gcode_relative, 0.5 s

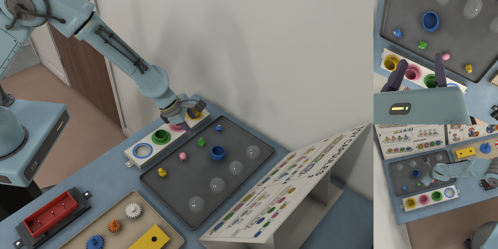R 671 75 123, 51 -1 -86, -1 -100 1, 60. Base. Camera 755 -503 742, -11 69 -71, 99 15 -1

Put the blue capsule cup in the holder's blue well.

G91 G1 X75.7 Y-13.3 Z-52.2 A0.1 B-0.7 C-2.4 S60.2
